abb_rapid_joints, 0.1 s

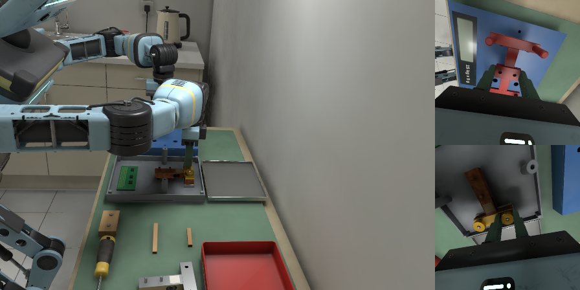R joints 121 2 -92 68 -88 88 -109, 560 33 869, -1 0 -100, 10 100 0, 25. L joints 125 56 -89 112 -86 93 -35, 482 271 917, 1 0 -100, 100 -1 1, 50. Torso joints 355. Base. Camera 465 -927 1393, 16 89 -43, 99 -14 9
T_ROB_R: MoveAbsJ [121.2,2.2,-92.2,67.8,-88.4,88.1,-108.8], vmax, fine, tool0;
T_ROB_R: g_MoveTo 24.6;
T_ROB_L: MoveAbsJ [125.1,55.6,-88.6,111.7,-86.2,93.5,-34.5], vmax, fine, tool0;
T_ROB_L: g_MoveTo 49.7;
Set_torso [354.6];
Set_base [0.0,0.0,0.0];

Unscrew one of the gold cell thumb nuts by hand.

T_ROB_R: MoveAbsJ [121.6,2.5,-93.1,68.2,-87.9,87.0,-137.6], vmax, fine, tool0;
T_ROB_R: g_MoveTo 0.0;
T_ROB_L: MoveAbsJ [125.1,55.5,-88.6,111.6,-86.2,93.5,-34.6], vmax, fine, tool0;
T_ROB_L: g_MoveTo 39.7;
Set_base [0.1,0.1,0.0];
